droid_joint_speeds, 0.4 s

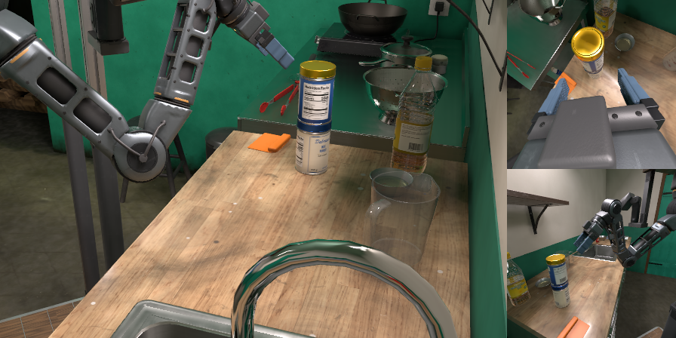R joints -61 37 -28 124 14 -112 16, 365 582 294, 6 70 -71, 100 -9 0, 94. Torso joints 480. Camera 1445 -39 645, -79 42 -45, 46 89 2

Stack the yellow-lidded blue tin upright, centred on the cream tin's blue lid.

done
